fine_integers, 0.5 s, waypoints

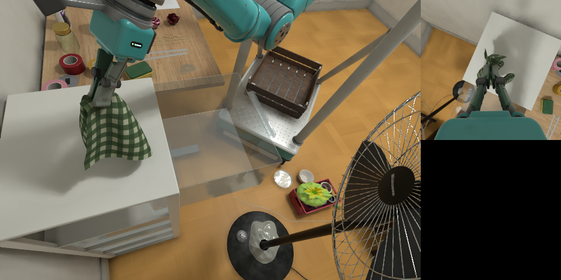R 1121 -289 1105, 54 -18 -82, -33 -94 -1, 2. Camera 1266 -49 1392, -50 -14 -86, -46 88 12
112064,-28944,110536,28717,-4869,8958,240

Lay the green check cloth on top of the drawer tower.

114216,-42893,97450,27542,-6555,9534,0
